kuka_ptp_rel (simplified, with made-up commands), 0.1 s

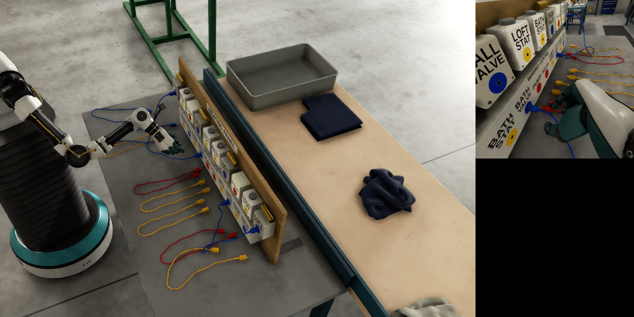R joints 14 42 91 -6 -82 119, 491 -603 118, 61 -19 -77, -30 -96 0, 16, tips 15 25 125, 15 68 126, 7 44 74, -10 40 66, -22 39 59. Torso joints 369. Base. Camera -287 -1763 1506, 48 49 -72, 74 -67 4

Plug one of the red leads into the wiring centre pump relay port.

PTP_REL {A1 -1.47, A2 1.90, A3 -2.62, A4 1.83, A5 3.81, A6 0.86}
GRIP(15.6)
